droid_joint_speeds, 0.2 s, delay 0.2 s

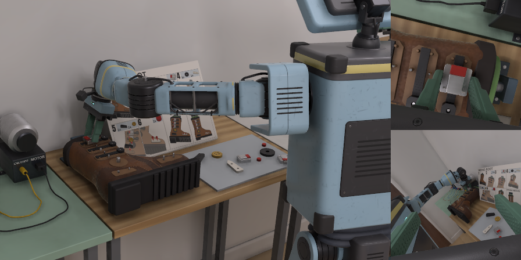R joints 46 48 4 123 -55 70 -3, 343 -204 485, 12 99 -7, 93 -14 -35, 110. L joints 81 70 -78 65 -110 89 105, 419 673 136, -12 27 -96, 94 35 -2, 38. Torso joints 514. Base. Camera -1331 857 978, 87 -26 -42, -27 -96 5

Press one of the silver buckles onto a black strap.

[0.03, 0.00, -0.03, 0.00, -0.01, -0.01, 0.01, 0.00, -0.03, -0.01, 0.00, -0.04, 0.01, -0.05, -0.01, 0.73, -0.001, 0.000, 0.000, 0.00]
